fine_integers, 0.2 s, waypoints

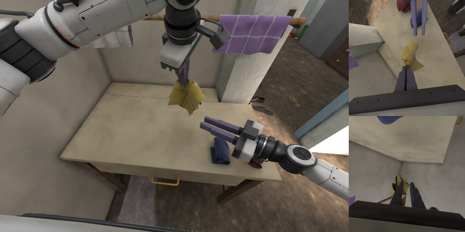R 451 -76 985, 50 85 -14, -86 51 0, 22. L 527 16 1111, 39 -4 -92, -84 40 -37, 3. Base. Head 6 49. Camera 148 8 1358, 66 7 -75, 10 -100 0
45107,-7576,98536,-8830,15381,7626,2237,52675,1589,111095,-15313,23488,-3561,298,0,0,0,993,8502

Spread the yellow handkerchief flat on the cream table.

46134,-5766,98838,-8848,15393,7633,2236,52658,1555,111052,-15308,23496,-3567,451,10,1,0,994,8493
